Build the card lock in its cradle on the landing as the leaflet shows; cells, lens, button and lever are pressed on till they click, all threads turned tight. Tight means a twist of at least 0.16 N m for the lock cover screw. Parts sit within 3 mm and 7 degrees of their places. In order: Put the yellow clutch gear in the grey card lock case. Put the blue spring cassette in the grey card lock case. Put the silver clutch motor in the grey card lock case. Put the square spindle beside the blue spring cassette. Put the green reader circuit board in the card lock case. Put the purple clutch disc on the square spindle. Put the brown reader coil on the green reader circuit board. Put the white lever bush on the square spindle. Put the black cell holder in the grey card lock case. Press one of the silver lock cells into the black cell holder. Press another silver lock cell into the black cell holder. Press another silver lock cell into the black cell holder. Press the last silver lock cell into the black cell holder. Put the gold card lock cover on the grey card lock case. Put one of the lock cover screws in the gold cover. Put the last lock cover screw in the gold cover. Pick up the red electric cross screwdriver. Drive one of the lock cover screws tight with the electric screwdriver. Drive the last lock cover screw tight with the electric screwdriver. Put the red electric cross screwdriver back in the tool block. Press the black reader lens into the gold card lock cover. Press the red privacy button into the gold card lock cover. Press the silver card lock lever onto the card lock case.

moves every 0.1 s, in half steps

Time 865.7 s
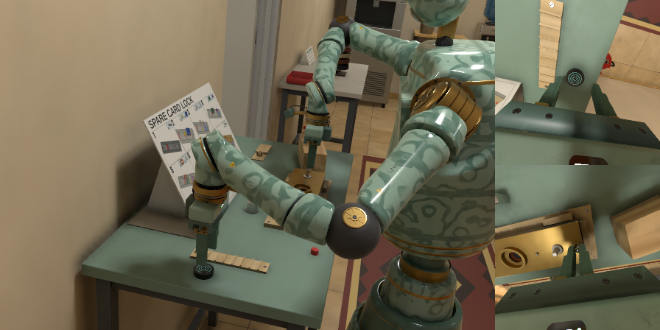C522 R560639598500600499524501597008e581550659 L493643476500600500475500403055e554602437

R497506497
hold
R500502500
R502502499
hold
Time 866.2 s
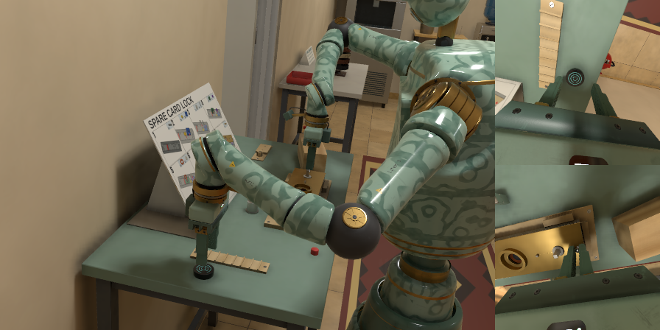C522 R560641598500600499524501597008e580551659 L493643476500600500475500403055e554602437

hold
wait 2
R503500501
R501500502
hold
R500502500
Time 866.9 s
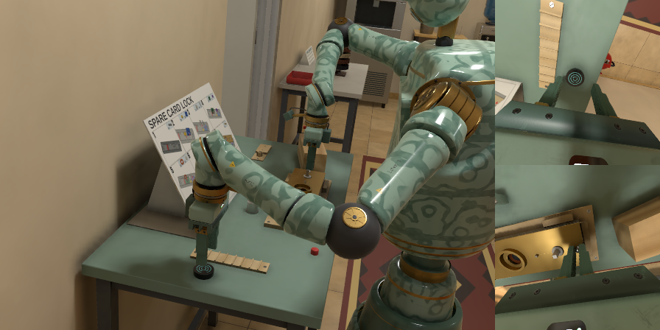C522 R560641598500600499524501597008e580551659 L493643476500600500475500403055e554602437

R499504498
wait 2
R502500499
hold
R503500501
hold
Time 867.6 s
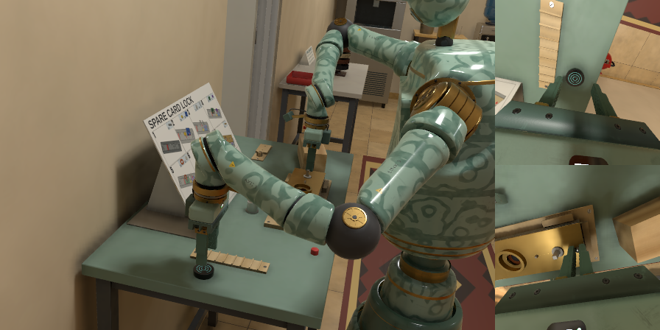C522 R560642598500600499524501597008e580551659 L493643476500600500475500403055e554602437

hold
R500500500
hold
R500502500
R500506500
R502506499
hold
R500500500
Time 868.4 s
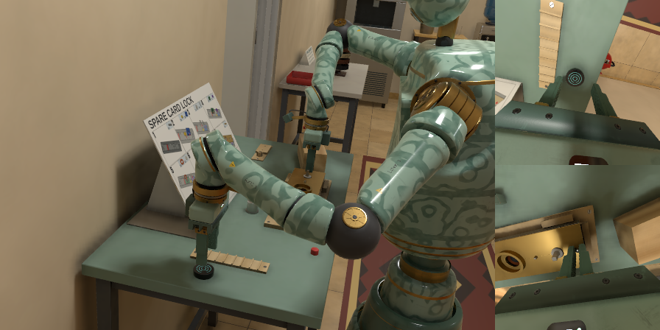C522 R560642598500600499524501597008e579552659 L493643476500600500475500403055e554602437

hold
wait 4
R502500499500500500506
hold
hold
R500498500
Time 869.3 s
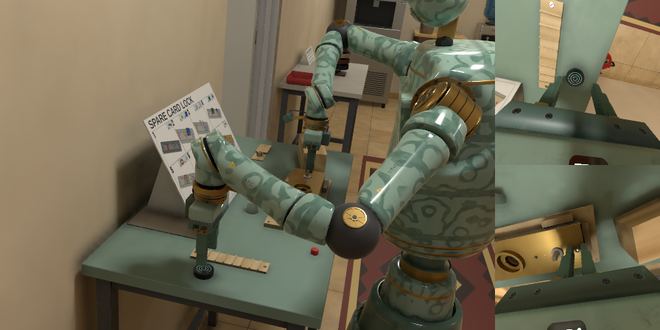C522 R560643598500600499524501597014e579552659 L493643476500600500475500403055e554602437

R500494500
R500486500
R501470504
R503448509
R504428518500498500500
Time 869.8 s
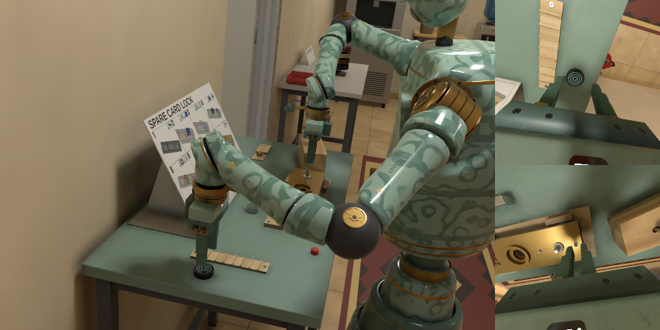C522 R560634600500600499524501597014e582547660 L493643476500600500475500403055e554602437

R504414526500496500500
R504406532500496500540
R506402536
R506400536502496499500
R505400534
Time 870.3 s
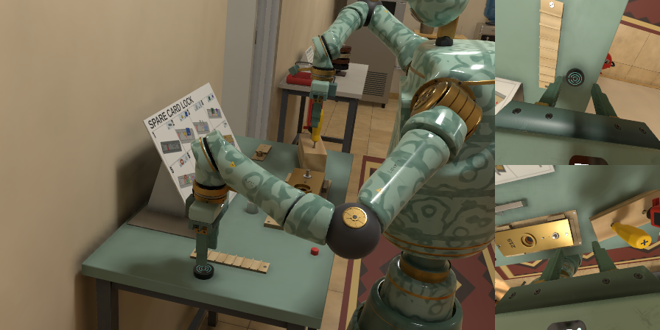C522 R562607609499600499520501598054e599533666 L493643476500600500475500403055e554602437

R507408540500496500500
R508420550499494498500
R510442566501492497500
R511468583502490499500
R513486597502490499500
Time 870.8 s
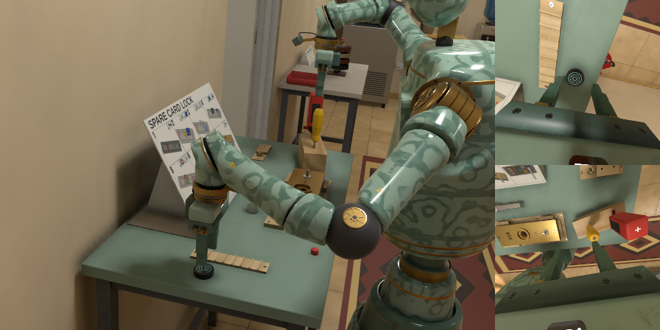C522 R564591626499600499513501599054e618533673 L493643476500600500475500403055e554602437

R516496604502488499500
R515500602502488499500e555564526
R513500597504490499500
R510502581504492499500
R508500554502494499500
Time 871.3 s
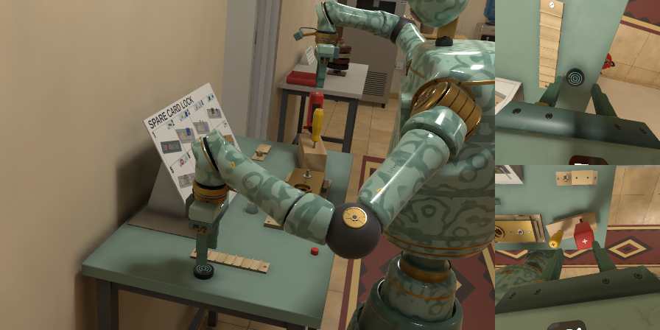C522 R567591651499600499503501600054e633547679 L493643476500600500475500403055e554602437

R506500530502496499500
R503500514
hold
hold
hold
R500512500501500497500
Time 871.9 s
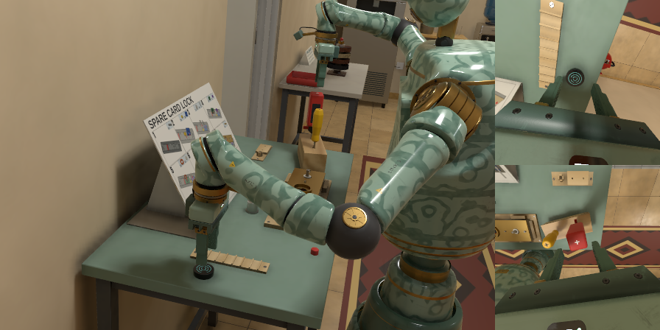C522 R567591654499600500502500600054e634549679 L493643476500600500475500403055e554602437

R498524501
R497538499
R498550501501498497500
R500554500
R500552500
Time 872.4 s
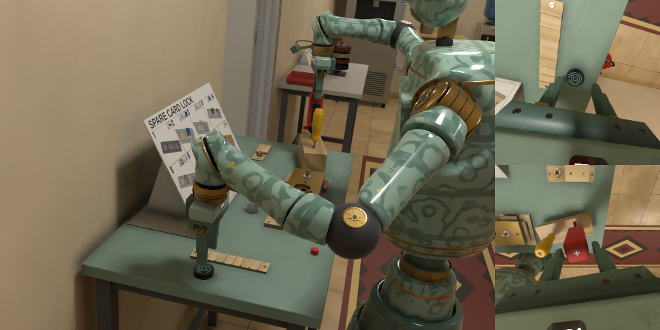C522 R567602654502600501501499600054e633552680 L493643476500600500475500403055e554602437

R502550499
R502548499
R501536502
R500524500
R502512499
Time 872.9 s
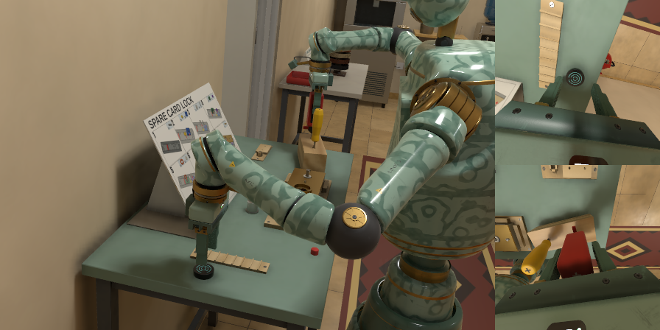C522 R567614654502600501501499600054e633555680 L493643476500600500475500403055e554602437

hold
hold
R500498500500500500460
R500498500500500500460
R500498500500500500460
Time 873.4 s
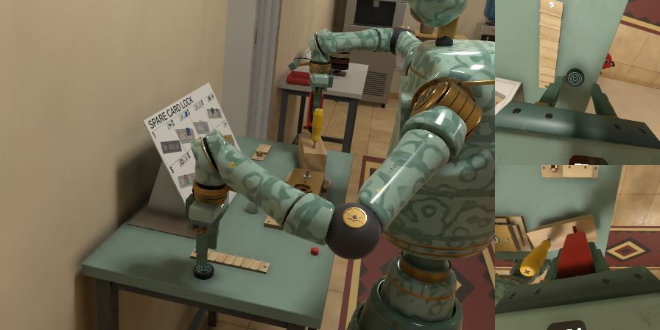C522 R567614654502600500501500600041e633556680 L493643476500600500475500403055e554602437

R502500499500500500490
R502500499500500500490
R500500500500500500490
hold
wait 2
R502484499
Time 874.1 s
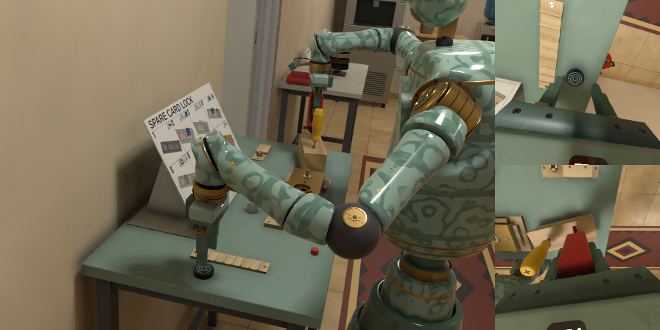C522 R567614654502600500501500600042e633556680 L493643476500600500475500403055e554602437

R502468499
R500448500
R499438498
R499450498
R500470500
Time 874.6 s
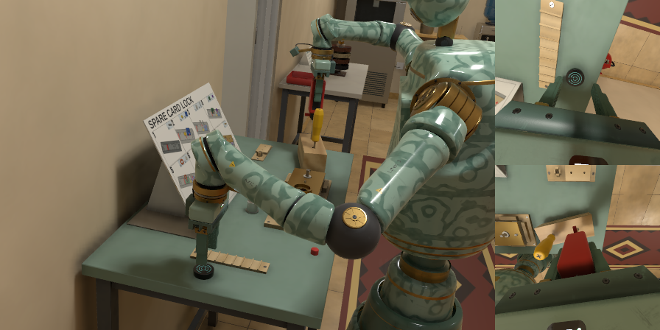C522 R567602654502600500501499600042e633553680 L493643476500600500475500403055e554602437

R500470500
R499460498e499476496
R492454490e487468494
R480454479
R466462461
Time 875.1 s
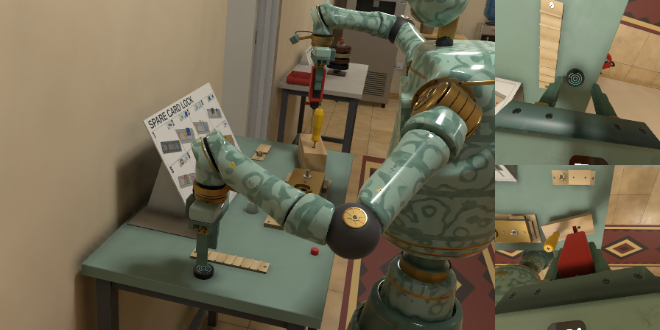C522 R565592652502600500501499600042e630546679 L494643476500600500475500403055e554602437

R456470443
R455480429501498502500
R460488418
R473498412499500503500
R486506408499502503500
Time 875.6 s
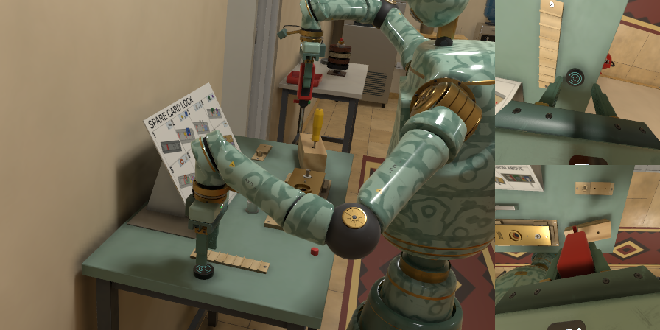C522 R554588632502600501500499600042e613534672 L493643476500600500475500403055e554602437

R502512406499502503500
R515518406
R523522410
R526524413498500501500
R524524427
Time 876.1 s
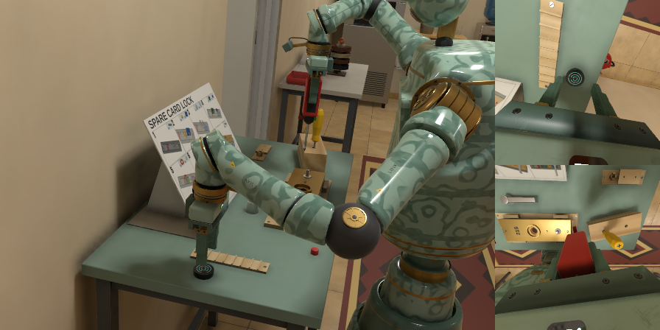C522 R557594607501600501501499600042e600528664 L493643476500600500475500403055e554602437

R521524442
R514522466
R508514485
R504506494
hold
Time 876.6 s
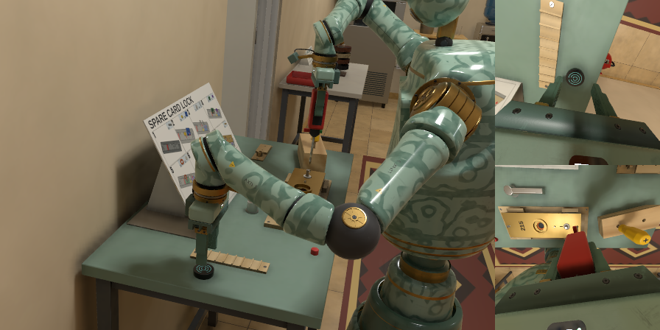C522 R560599598501600501501499600042e594527660 L493643476500600500475500403055e554602437

hold
hold
R503502501
R503506501
R503508501
R504508501501500502500
